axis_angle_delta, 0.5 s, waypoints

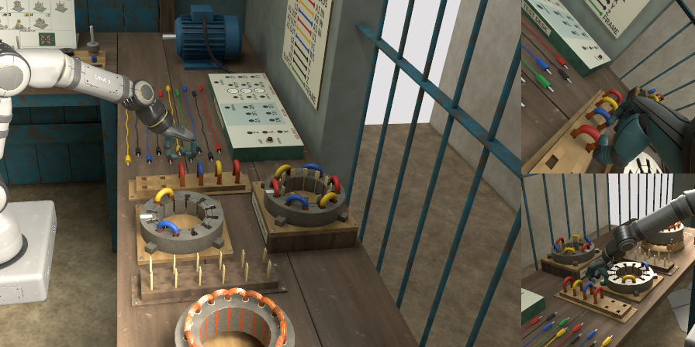R 497 185 888, 0 0 -100, 100 -1 0, 11, tips 14 23 90, 14 56 91, 5 37 62. Base. Camera 373 -1055 1637, 22 82 -53, 97 -21 7

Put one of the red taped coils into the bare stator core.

position: -0.1 0.2 -2.6; rotation: 0.19 0.51 -0.84 0.1; gripper: 0.2; thumb: 0.1 0.5 0.0; index: 0.1 -0.9 0.0; middle: 0.0 0.0 0.0
base: 0.0 0.0 0.0
